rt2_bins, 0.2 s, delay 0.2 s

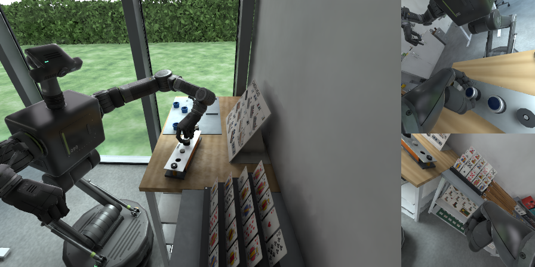R 345 -307 166, -1 0 -100, 94 33 0, 0, tips 21 44 80, 17 48 125, 6 43 74, -10 40 66, -22 39 59. L 488 241 86, 0 1 -100, 61 79 1, 30, tips 15 -25 124, 24 -70 125, 6 -70 125, -10 -43 56, -22 -42 51. Base. Camera 838 -506 654, -29 78 -55, 94 33 -3

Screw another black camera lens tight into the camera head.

0 128 128 128 128 128 128 255 128 128 128 128 128 128 128 128 128 128 128 128 128 128 128 128 128 128 129 128 206 153 128 128 128 127 129 128 128 128 128 128 129 131 128 129 130 128 128 128
